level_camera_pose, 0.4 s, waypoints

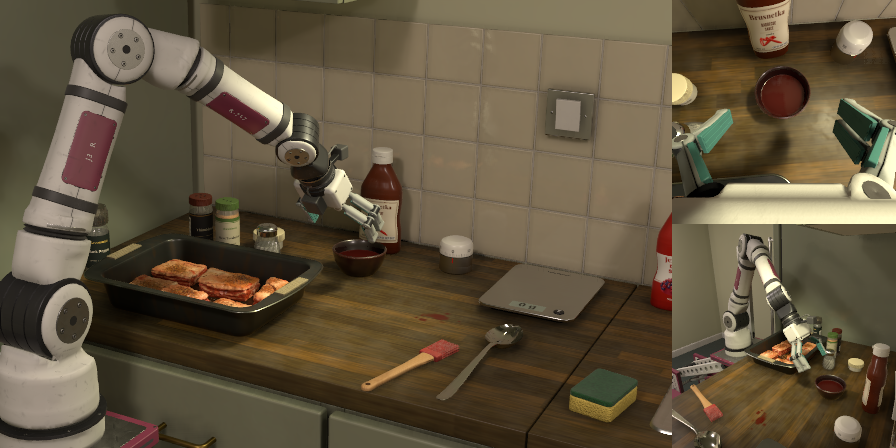R 26 647 1906, 33 78 53, 84 0 -54, 120. Camera 754, 0 32 95, 100 -1 0
R506662727533578553584500446120

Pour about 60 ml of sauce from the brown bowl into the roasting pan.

R507663728534578553584500445120
